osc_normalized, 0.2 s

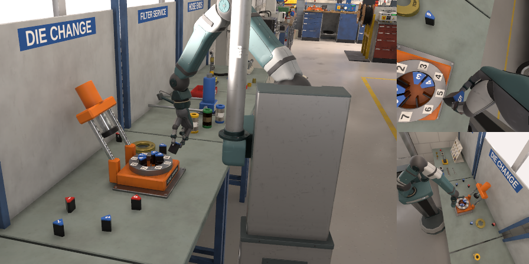R 261 388 167, -55 25 -80, 59 -55 -58, 14, tips 16 27 124, 16 68 125, 7 45 63. Base. Camera -1157 171 754, 93 9 -35, 11 -99 3

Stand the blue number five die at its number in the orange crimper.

[-0.009, 0.071, -0.008, 0.182, -0.066, 0.493, 0.99, 0.000, 0.000, 0.000, 0.000, 0.000, 0.000, 0.000, 0.000, 0.000, 0.000, 0.000, 0.000]
